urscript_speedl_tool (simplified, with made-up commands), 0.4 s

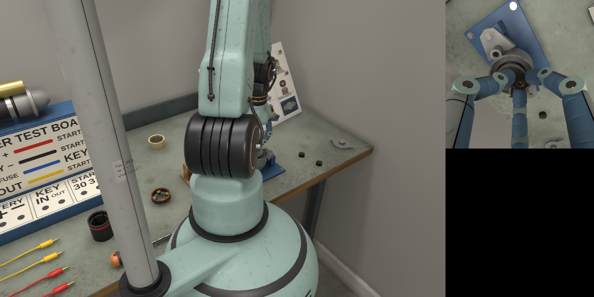R 94 633 894, -1 100 0, 44 1 90, 14, tips 0 -14 146, 14 8 146, -13 8 146. Base. Camera 744, 0 59 81, 100 1 0

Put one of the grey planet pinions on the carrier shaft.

speedl(in_tool([0.000, 0.000, 0.018, 0.00, 0.00, 0.00]), a=5)
rq_move(255)
set_thumb([0.000, 0.000, 0.000])
set_index([0.000, 0.000, 0.000])
set_middle([0.000, 0.000, 0.000])
set_base([0.000, 0.000, 0.000])
